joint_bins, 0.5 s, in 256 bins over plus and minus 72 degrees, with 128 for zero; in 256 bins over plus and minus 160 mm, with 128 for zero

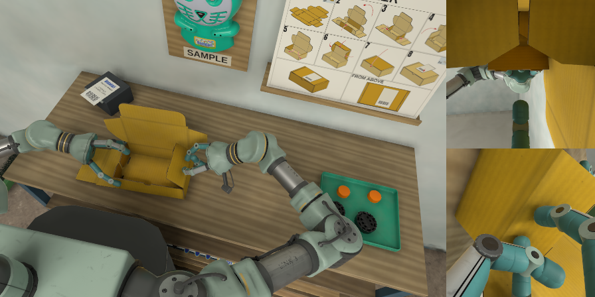R joints 59 55 -68 106 -83 67 104, 446 -123 87, -5 80 -60, -4 60 80, 32, tips 0 28 103, 20 11 147, -17 11 146. L joints 42 54 -62 110 -63 44 35, 429 78 86, 7 -96 -28, 85 20 -48, 119, tips 0 87 144, 63 -45 148, -33 -19 147. Torso joints 343. Base. Camera 13 -274 884, 54 7 -84, 19 -98 4

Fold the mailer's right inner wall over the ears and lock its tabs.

149 112 107 136 88 146 164 69 128 128 128 128 128 128 121 130 129 127 127 128 127 128 128 127 216 128 136 126 140 120 126 117 121 128 128 128 128 128
